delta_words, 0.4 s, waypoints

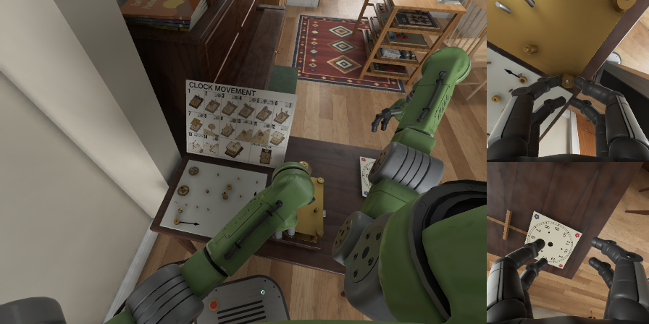R 485 542 474, 0 100 0, -21 0 98, 69, tips 18 -43 146, 18 43 147, -18 43 147, -18 -43 147. L 98 632 205, 0 100 0, 32 0 -95, 16, tips 18 16 146, 18 -16 146, -18 -10 144, -18 10 144. Base. Camera 747, 0 82 57, 100 0 0

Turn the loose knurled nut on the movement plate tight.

R right 0 open 1i500500500m500500500r500500500 L right 2 away 15 cw 52 close 16t500474486i500537479m500528484r500471484 B500500500
